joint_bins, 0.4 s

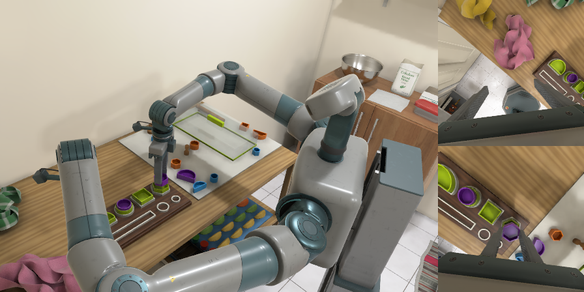R joints 96 26 -96 103 94 -86 68, 581 -78 90, 0 -1 -100, 15 -99 1, 45. L joints 111 59 -94 106 104 -100 76, 553 370 225, -1 0 -100, 48 -88 0, 128. Torso joints 639. Base. Camera 86 917 1023, 23 -78 -58, -93 -36 11

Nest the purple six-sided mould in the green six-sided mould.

128 129 128 129 128 129 128 69 128 128 128 128 128 128 128 255 128 128 128 128
